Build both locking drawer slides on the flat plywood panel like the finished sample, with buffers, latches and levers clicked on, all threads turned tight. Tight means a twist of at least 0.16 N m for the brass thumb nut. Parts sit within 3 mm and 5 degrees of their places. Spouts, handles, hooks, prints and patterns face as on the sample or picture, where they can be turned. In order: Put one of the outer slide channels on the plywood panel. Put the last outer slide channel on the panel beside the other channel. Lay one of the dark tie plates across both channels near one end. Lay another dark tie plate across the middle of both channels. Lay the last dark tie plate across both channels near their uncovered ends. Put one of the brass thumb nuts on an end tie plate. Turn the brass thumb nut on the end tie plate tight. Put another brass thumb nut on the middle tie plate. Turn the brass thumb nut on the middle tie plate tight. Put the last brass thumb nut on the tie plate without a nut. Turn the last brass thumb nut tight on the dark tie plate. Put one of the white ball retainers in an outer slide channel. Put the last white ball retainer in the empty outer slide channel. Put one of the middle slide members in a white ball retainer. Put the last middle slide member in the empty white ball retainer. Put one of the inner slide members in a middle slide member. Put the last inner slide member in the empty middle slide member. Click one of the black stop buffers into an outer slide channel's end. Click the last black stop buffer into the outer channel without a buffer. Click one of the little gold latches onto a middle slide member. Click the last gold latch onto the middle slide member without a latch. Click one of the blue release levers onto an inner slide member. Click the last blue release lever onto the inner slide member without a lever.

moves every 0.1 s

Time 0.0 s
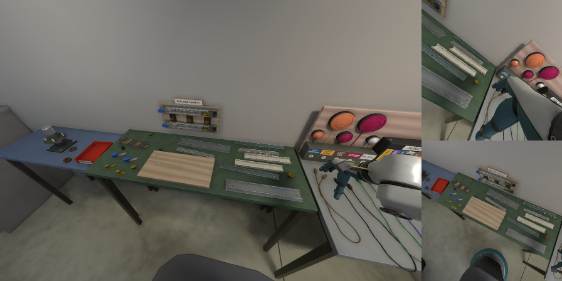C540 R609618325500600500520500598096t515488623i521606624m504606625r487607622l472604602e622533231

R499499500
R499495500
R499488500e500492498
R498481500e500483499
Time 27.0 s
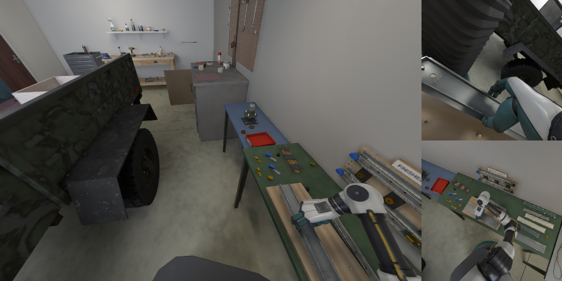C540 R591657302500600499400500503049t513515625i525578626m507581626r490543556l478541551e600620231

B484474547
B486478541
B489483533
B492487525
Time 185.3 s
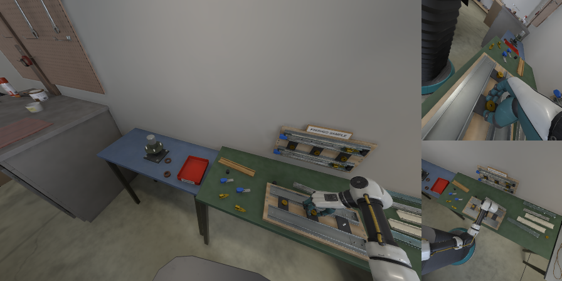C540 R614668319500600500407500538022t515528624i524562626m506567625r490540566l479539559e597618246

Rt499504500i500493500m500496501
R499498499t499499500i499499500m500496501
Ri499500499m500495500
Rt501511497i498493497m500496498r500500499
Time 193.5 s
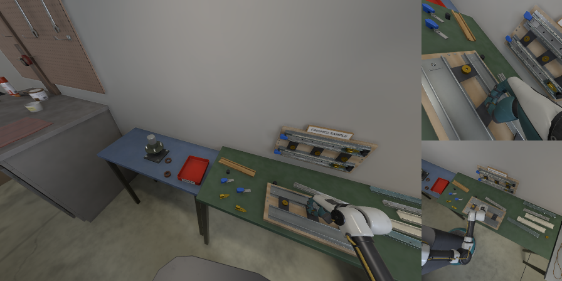C540 R613668320499600501494499600000t525548618i523557625m507562625r490542557l479541552e595624218

Rt488469506m499511500r500499507
Rt486472504m500507501l500500504
Rt494488500m500502500r500500502l500500502
Rt499497500r500500502
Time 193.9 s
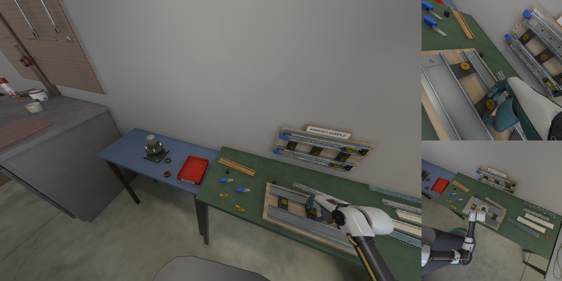C540 R614668320500600501495499600039t512519624i524572626m506574625r490540565l479539559e595624219

Rt502499500
Rt503500501
R498499499500497500500t503500501
R499499499500490500500t503500501
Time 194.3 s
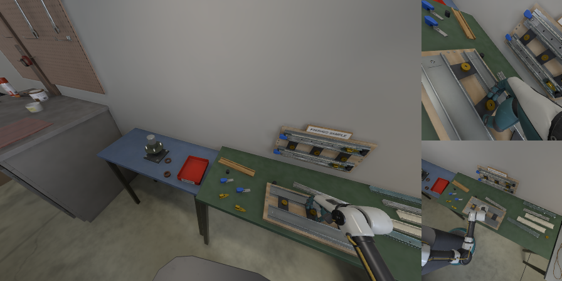C540 R614668319500600500493500600038t513520624i524572626m507573625r490540566l479539560e595624219

R499499500500479500500t503500500
R500500500500467500500
R500499500500457500500
R500498500500452500500
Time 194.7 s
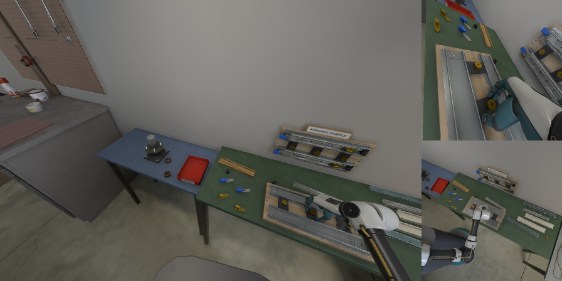C540 R614669319500600500463500593038t516520624i524573626m507573625r490540566l479539560e600620224

R499497501500452500500t499501500
R498497501500455500500
R497497501500463500500
R498498500500475500500
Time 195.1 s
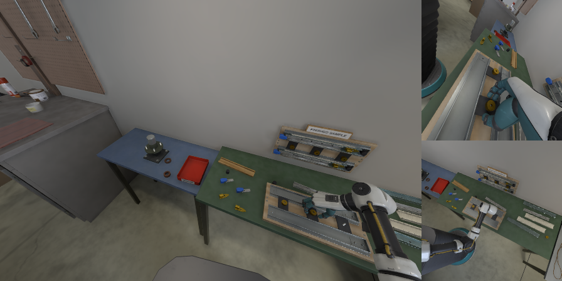C540 R614668319500600500413500549037t515521624i524573626m507573625r490540566l479539560e598619241

R499498499500485500500
hold
hold
hold
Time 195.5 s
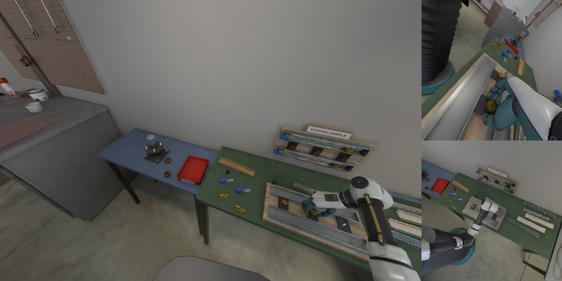C540 R614668319500600500407500537037t515521624i524573626m507573625r490540566l479539560e597618245

hold
Rt500505500i500494500m500496500
Rm500495500
Rt500505500i500493500
Rt500504500i500493500m500495500
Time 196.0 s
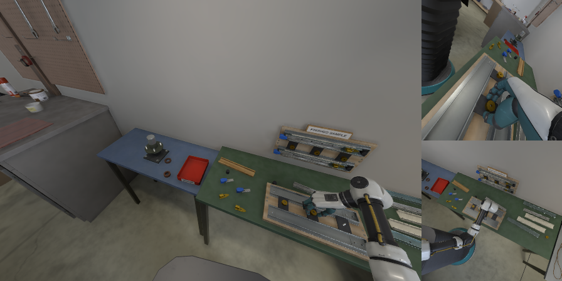C540 R614668319500600500407500538028t515525624i524567626m507569625r490540566l479539560e597618245

Rt500504500i500494500m500495500
Rt500504500i499493499m500495500
Rt500504500i499493499m500495500
Rt500502500i500498500m500495500
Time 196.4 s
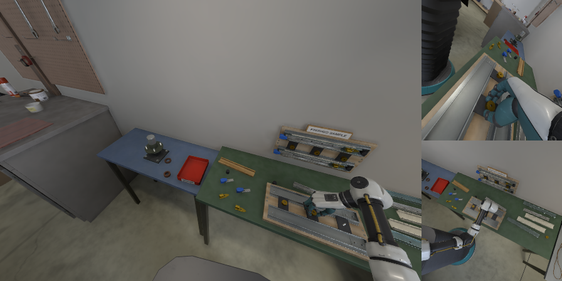C540 R614668319500600500407500538018t515529625i524560626m507563626r490540566l479539560e597618245

Rt500507498i499496499m500497499r500500499l500500499
Rt501517495i498492497m499494497r500500497l500500497
Rt502521493i498490496m499492496
Rt502519493r500500497
Rt502520493i498489496m500490496r500500497l501501498
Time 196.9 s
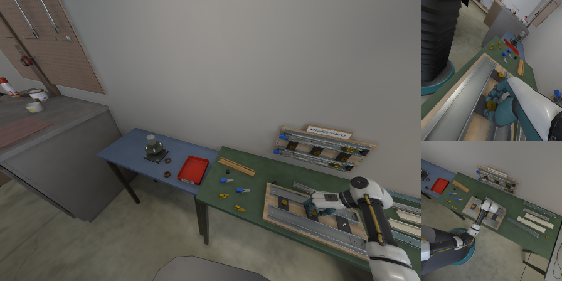C540 R614668319500600500407500538015t515531624i524559625m506563625r490540563l479539557e597618245

R499498500500508499500l501501498
R499498500500517499500t501519494r500500497l501501498
R499498500500530500500t502521493r500500497l500500498
R500498500501540500500t503524492i498488496m499488495l500500498
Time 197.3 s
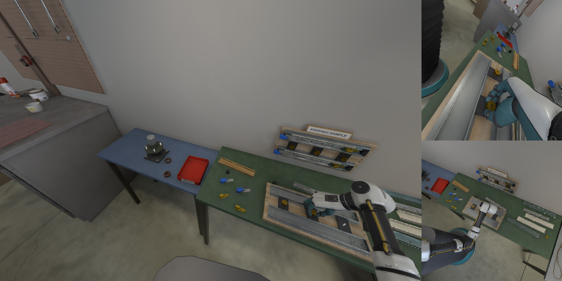C540 R614668319500600499417501556015t513531624i524558625m507564625r490540560l479540554e599619239

R500498500501546500500t506526490i498487495m498485493r500501497l500500498
R500498501501547499500t509527489m498483492l500501498
R500498501501543500500t512526490
R500498502501539500500t515526490r499501499l500501499
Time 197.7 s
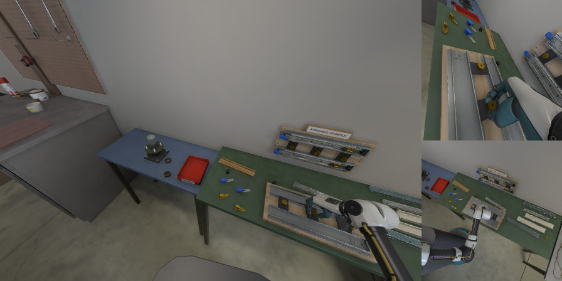C540 R614669319500600500462500592012t505533623i525555624m506565626r490541557l479541552e599621223

R501497502500531499500
R503497502500523499500i497493497m499480491r500501499l500501499
R504498502500514499500t507524490i498495498r500501499
Rt499518493i499495498m499478490
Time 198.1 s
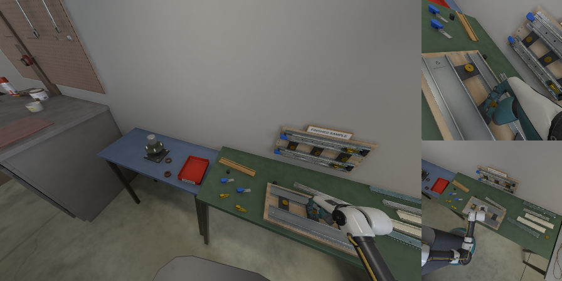C540 R613668319499600500493500600003t521540622i522551623m505565626r490542556l478542551e596624218

Rt497519491i499493497m500483493r500501499
Rt496517492i498491496
Rt496518492m501485494
R506498498499504498500t497522489i497488495m500482492
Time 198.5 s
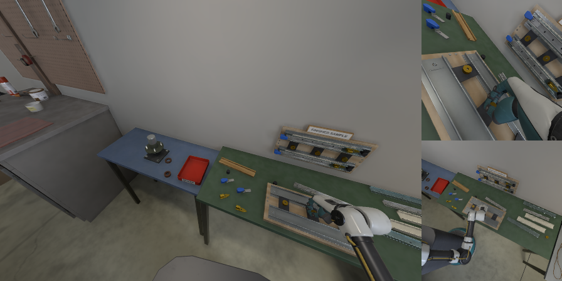C540 R613668320499600501494499600000t522542621i523552623m506563625r490543556l478542551e595625218

R506498498499512498500t497523488
R506499498499522498500t497524488i497486494m498480491
R505499498499532498500
R505499497499538499500
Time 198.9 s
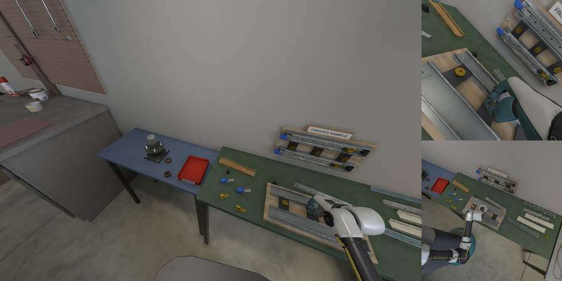C540 R613668320499600501519499598000t523546620i525553624m507563626r490543556l478542551e589629219

R506499496499538499500i495485493m498478490
R505500496499533499500t495521489i495484493
R504500496498525498500t495523488
R503500494498517498500i495482492
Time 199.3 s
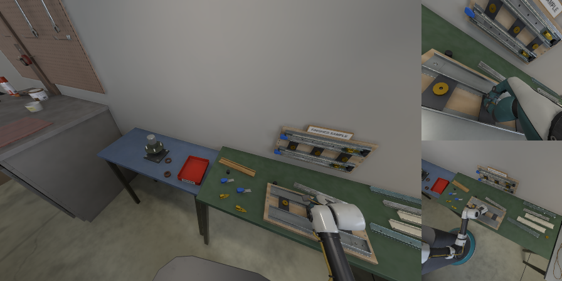C540 R614668320499600502558499581000t525547620i528552625m509561626r490543556l478542551e578635223

Ri491485494m496479490
Rt496521489i491484493
Ri496481491
Rt496518490
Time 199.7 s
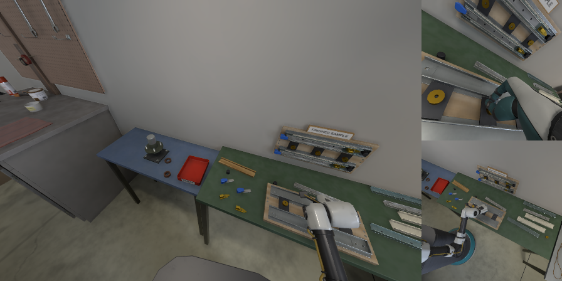C540 R614668320500600502563499577000t524550620i519552625m509558625r490543556l478542551e575636224

Ri500483492
Rt495509495i500489495m495489494r500499502l501499501
Rt491489502i501507500m496501497r500498506l501499503
Rt488473505i500517501m498512499l501497506
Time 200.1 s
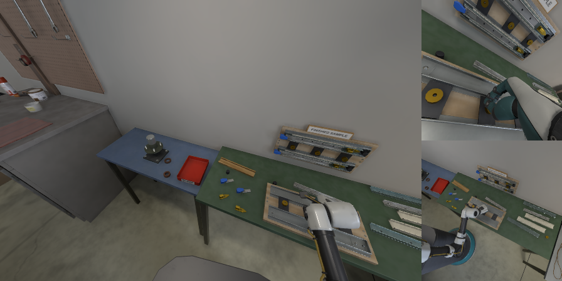C540 R614668320500600502564499577000t527551619i524556626m507560626r490542558l479541552e575636224

Rt488470506i501515500m500513499r500499508l501498507
Rt486464507i501513500m499513500
Rt484465504i499506499m499505500l500500503
Rt487476500
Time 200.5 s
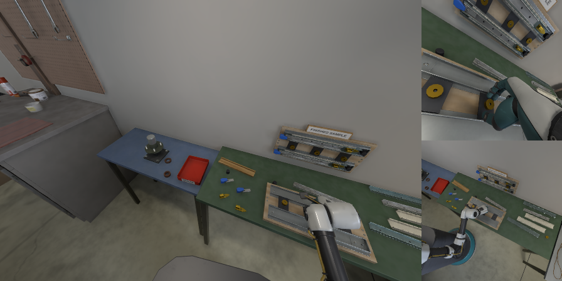C540 R615668319500600501564499577033t517524624i525571626m507574625r490541565l479539559e576636225

Rt496494500
hold
Rt499498501
Rt500498501
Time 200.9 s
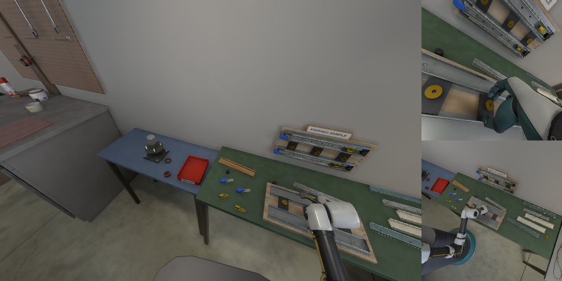C540 R614668320500600500564499577040t513518624i524573625m506573625r490541566l479539559e575636225

Rt500499501
Rt501498501
Rt501498501
R499500500500493500500
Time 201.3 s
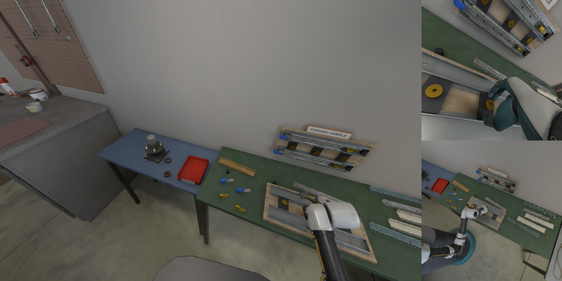C540 R614668319500600500564500577038t514520624i524573625m506573625r490541566l479539559e575636225

R498500500500484500500
R499500499500470500500t501497500
R499500499500459500500
R500499498500451500500
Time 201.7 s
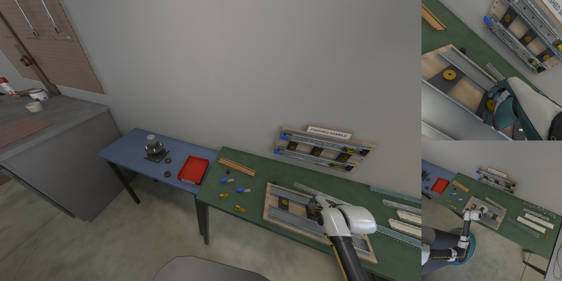C540 R614668320500600500526500597036t516523624i524573625m506573625r490541566l479539559e585631220

R500499499500449500500
R500498499500449500500t498495501
R499498500500449500500t498494501
R499497500501450501500
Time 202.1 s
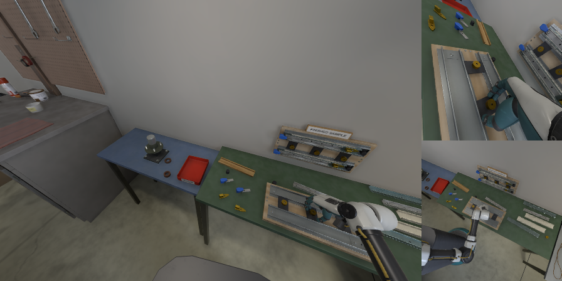C540 R614669319501600499460501591040t515518625i524573625m506573625r490541566l479539559e598622222

R499497501501449501500t500501500
R499496501501451501500
R498497501500455500500t501503499
R498497501500466500500
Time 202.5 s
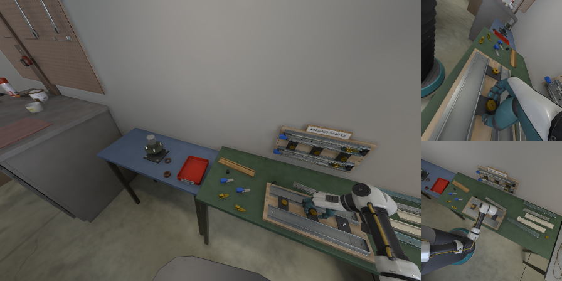C540 R614669319501600500414500551038t515520625i524573625m506573625r490541566l479539559e599619238

R498498500500478500500
R499498499500489500500
hold
hold
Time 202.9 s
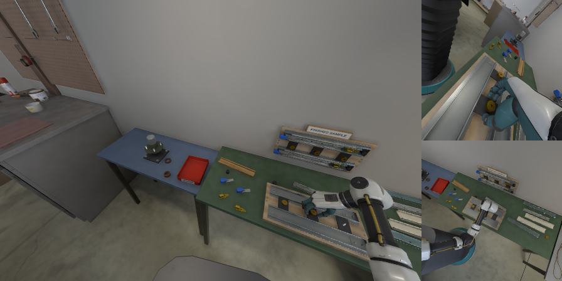C540 R614668319500600500407500537038t515521624i524573625m506573625r490541566l479539559e597618245

hold
hold
Rt500504500i500495500m500496500
hold
Ri500495500
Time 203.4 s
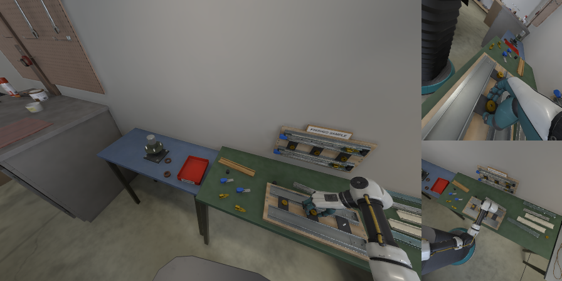C540 R614668319500600500407500538031t515524624i524569625m506570625r490541566l479539559e597618245

Rt500504500i500495500m500496500
Ri500495500m500496500
Rt500504500i500495500
Rt500504500i500495500m500496500
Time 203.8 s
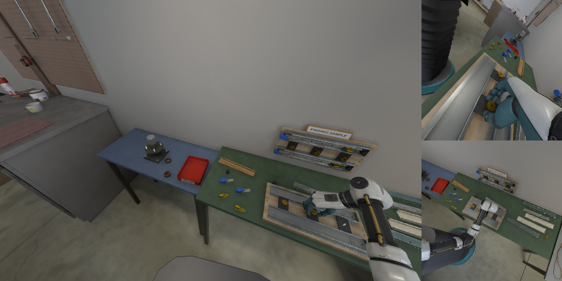C540 R614668319500600500407500538023t515527624i524564625m506566625r490541566l479539559e597618245

Rt500504500i500495500m500496500
Rt500504500i500495500
Rt500502500i500498500m500499500
Rt501515495i499493497m500494497r500500499l500500499
Rt503528489i498487494m499488494r500500497l500500497
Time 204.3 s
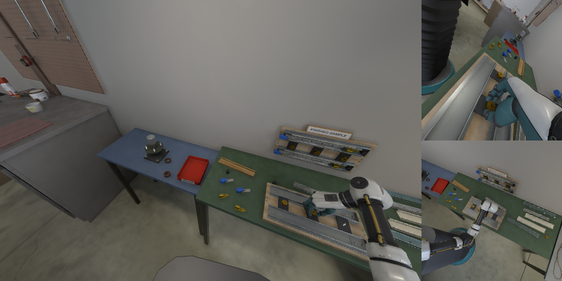C540 R614669319500600500407500538016t516530624i524560625m506563625r490541565l479539559e597618245

R499498500500503500500t504534485i497484493m499485493
R499498500500511500500t503532486r500500497
R499497500500522500500i497484494m500484494r500500497l501501498
R499497500500534500500m500484493l501501498
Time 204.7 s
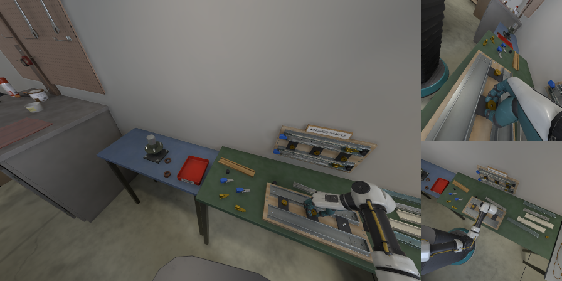C540 R614669319500600500416500555014t513532624i525558625m507564625r490541561l479540556e599619241

R499498501500543500500t506532486m499483492r500500497l501501498
R500498501501546499500i496487494m498482491r500500497l500500498
R500498501501545499500t511532485m498481491l500500498
R500497501501541499500t514531486r499501497l500500498
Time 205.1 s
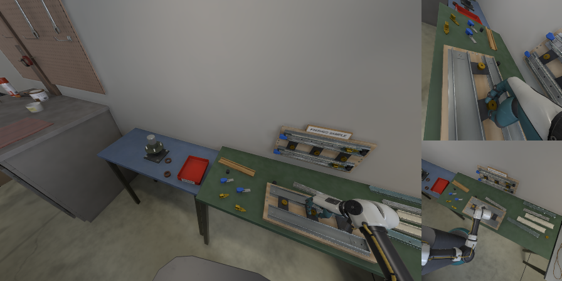C540 R614669319500600500461500592011t505534622i524555624m508566625r491541558l479540553e600620225

R501497502501536500500
R502497503501528499500t520530487i497490496m497478490l500501498
R503497503500519499500
Rt511531486m497475488r500502499l500501499
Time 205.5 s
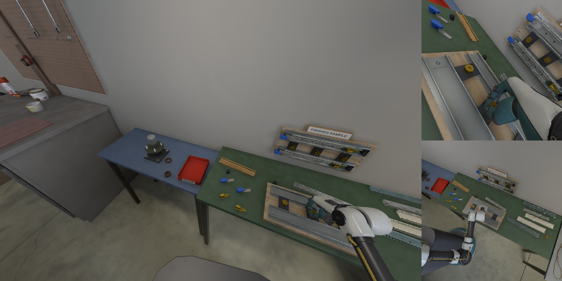C540 R613668320499600501493499600000t522543621i523553623m506563625r490541556l478541551e596624219

Rt498524488i498490496m499480492
Rt496516492
R505499496499501498500i496485494m500484493
Rt495516492i495484494
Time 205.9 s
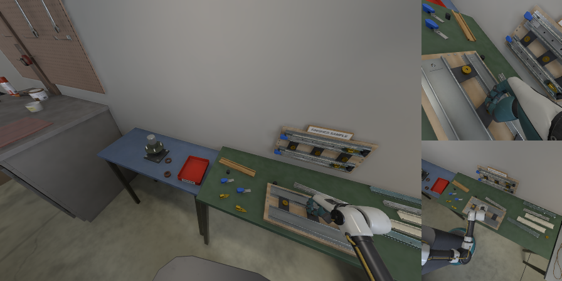C540 R613668320499600501494499600000t524549618i525556625m506560625r490543556l478542551e595625218

Rt495516491i495483493m499483492
Rt496516492
Rt495509495i499487494m499488494r500499501l500500501
Rt492491502i501502498m500500498r500500504l501498503
Rt491475505i502514500m501511500r500499506l501498507
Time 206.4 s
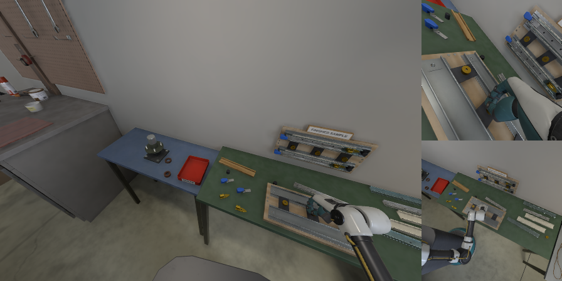C540 R613668320499600501495499600000t524549619i523557625m506561625r490542557l478541552e595625218

Rt491471506i501515500m500513500r500498508l500498504
Rt488468507i500512501m500512501l500499503
Rt486468505i500506500m500505500l500500502
Rt487477501m500501500r500500502
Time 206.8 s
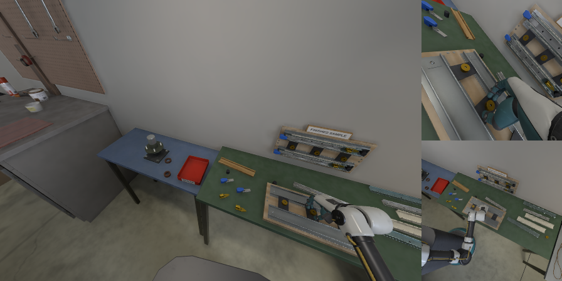C540 R614668320500600501495499600037t515521624i524572625m506574625r490540565l478539557e595624219

R499500500t498495500
Rr500500501l500500502
Rt503501501
R498499499500494500500t504501501l501500501
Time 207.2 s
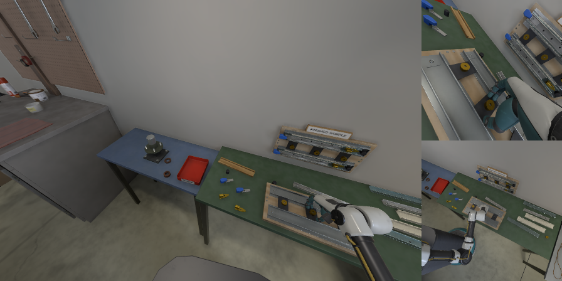C540 R614668319501600500495500600040t512518624i524573625m506573625r490540566l478539559e594624219

R499499499500486500500t504501501
R500499499500473500500t504500500
R500499500499462500500t503500500
R500498501500455500500
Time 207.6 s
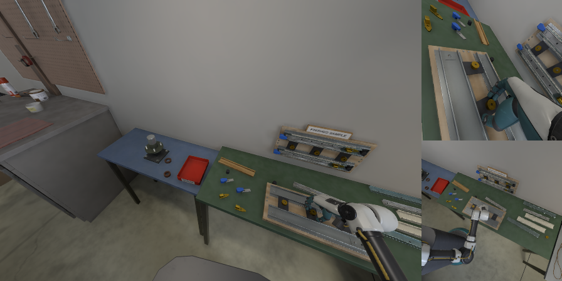C540 R614669319501600499464501593039t516520625i524573625m506573625r490540566l479539559e599621223

R499498501500452500500t500501500
R498498500500454500500t499501500
R497497501500458501500
R498497500500468500500
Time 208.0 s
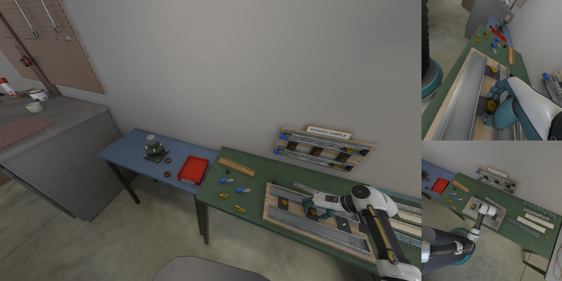C540 R614669319500600500417500556038t516520625i524573625m506573625r490540566l479539559e599619238

R499498500500478500500
R499499499500489500500t499500500
hold
hold
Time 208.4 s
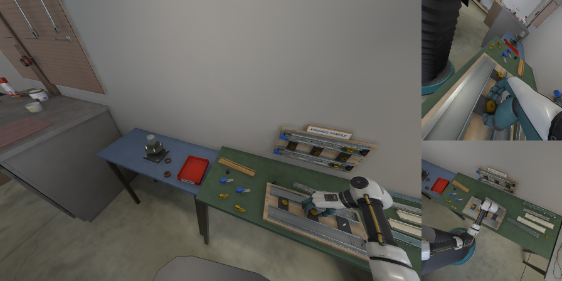C540 R614668319500600500407500537038t515520625i524573625m506573625r490540566l479539559e597618245

R499498499
hold
R499498500t500505500i500496500m500495500
R500499501
R501499502t500505500i500495500
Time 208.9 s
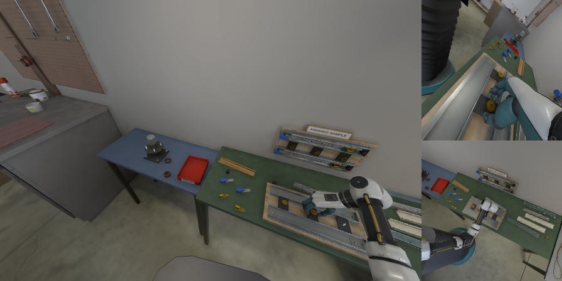C540 R614669320500600500407500538030t515525624i524570625m506569625r490540566l479539559e597618246

Rt500505500i500495500m500495500
R499498500500503499500t500504500m500495500
R499498499500510500500t500505500i500495500
R499498499500519500500t500505500i500495500m500495500
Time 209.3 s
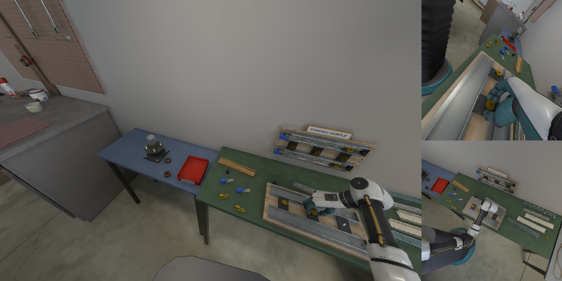C540 R614669320500600500409500542021t515528625i524565625m506564625r490540566l479539559e597618244

R499498499500528500500t500502500i500495500m500495500
R499498499500535499500t500499500i500501500m500495500
R499499499501539500500t501505498i499497499m500499499
R500499499501538500500t502517495i498492497m500495497r500500498l500500498
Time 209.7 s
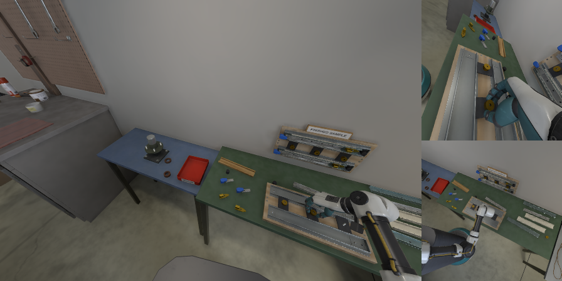C540 R615669320500600500441500581019t514529624i524563625m506562626r490540566l479539559e600620231

R500499499501535500500t504527491i498487496m499490495r500500497
R499498499500529500500t505527490i498486496m499487494l500500497
R498498500500523500500t508526490r500500497
R498498500500515500500t510526490i497485495m500487494r500500497l501501498
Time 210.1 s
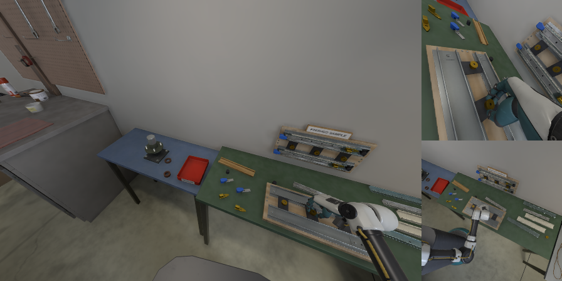C540 R615669320500600500471500596014t509533623i525562626m506561625r490540563l479540557e598621222

R499498500500508499500l501501498
R499498500t513526489r500500497l501501498
hold
Rt514526489i496486494r500500497l500500498
R499498500500501500500t515528489i496484494m499487494l500500498
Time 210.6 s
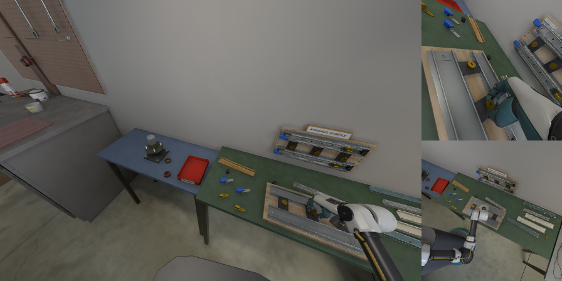C540 R615669320500600500477500597013t508533623i525562625m506561625r490540559l479541554e597622221

R499498500500507500500t516531486i496482493m499485493r500501498
R498498500500514500500t516532485m499485492r500501498l500501498
R498498500500522500500t516533485
R498498500500527500500t517533485i495482493r499501499
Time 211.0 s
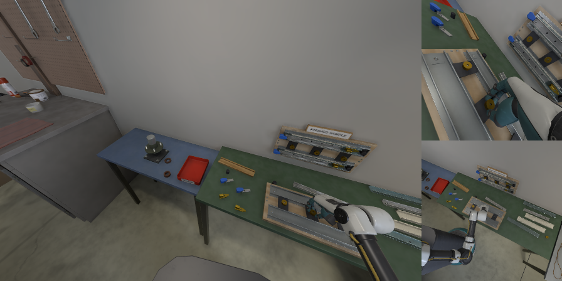C540 R614669320500600500493500600013t511533624i526561625m506561625r491541557l479541551e595624219

R499498501500525499500m500484492
R500498501500520499500
R501498501500512499500r500502499
hold
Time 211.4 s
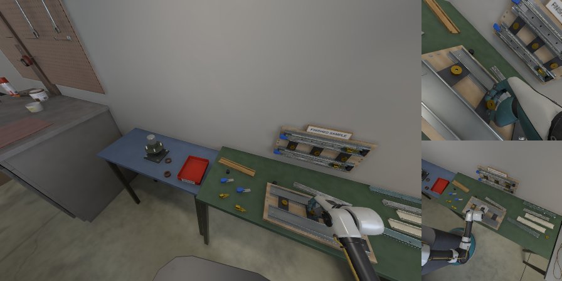C540 R614669320500600500519500598013t510533624i526559625m507563625r490542556l478542551e589629219

Rt518533484i494485493m498481491
hold
hold
Rt512521492i497490496m500488495
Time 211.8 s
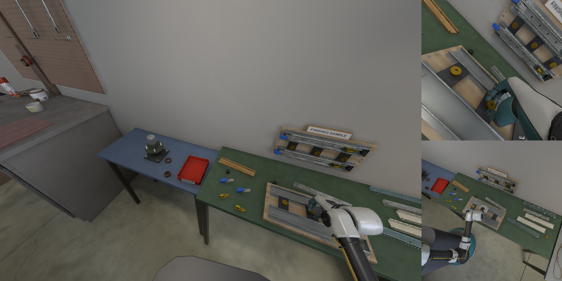C540 R614669320500600500520500598014t510533624i525560625m505563625r490543556l478542551e589629219

Rt502504499i500498499m501498499
Rt500498500i501501500m501502500
Rt500497500i501503500m501504500
R500499500500501500500t501492500i500507500m500508500r500499501l500499501
